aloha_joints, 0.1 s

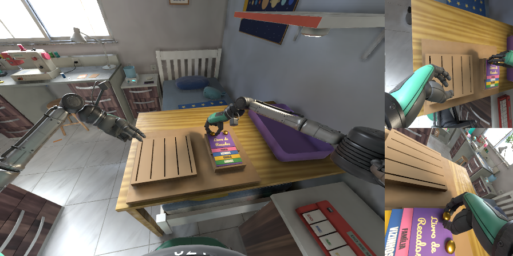R joints 71 39 -80 74 97 -52 -39, 564 -124 84, -1 0 -100, 43 90 -1, 17, tips 13 31 124, 24 63 125, 7 62 125, -10 40 62, -21 40 56. L joints 31 50 -20 99 88 -87 67, 451 193 188, -38 -81 -45, -67 -9 73, 21, tips 11 -37 124, 21 -80 125, 4 -67 125, -10 -40 66, -22 -39 59. Torso joints 335. Base. Head -2 41. Camera 103 -3 557, 73 -2 -69, -3 -100 0
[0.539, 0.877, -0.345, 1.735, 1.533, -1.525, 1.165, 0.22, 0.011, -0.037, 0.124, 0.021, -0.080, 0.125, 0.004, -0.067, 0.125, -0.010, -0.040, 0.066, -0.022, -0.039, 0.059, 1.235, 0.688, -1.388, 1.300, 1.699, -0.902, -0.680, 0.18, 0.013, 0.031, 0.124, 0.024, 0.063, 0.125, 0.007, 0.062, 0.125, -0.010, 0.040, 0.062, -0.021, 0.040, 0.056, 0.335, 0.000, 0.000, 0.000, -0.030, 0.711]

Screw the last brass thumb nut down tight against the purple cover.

[0.540, 0.877, -0.346, 1.735, 1.533, -1.525, 1.165, 0.22, 0.011, -0.037, 0.124, 0.020, -0.080, 0.125, 0.004, -0.066, 0.125, -0.010, -0.040, 0.066, -0.021, -0.039, 0.060, 1.259, 0.749, -1.459, 1.450, 1.444, -0.779, -0.184, 0.02, 0.016, 0.045, 0.120, 0.023, 0.056, 0.123, 0.006, 0.056, 0.123, -0.010, 0.040, 0.059, -0.021, 0.040, 0.055, 0.335, 0.000, 0.000, 0.000, -0.029, 0.711]
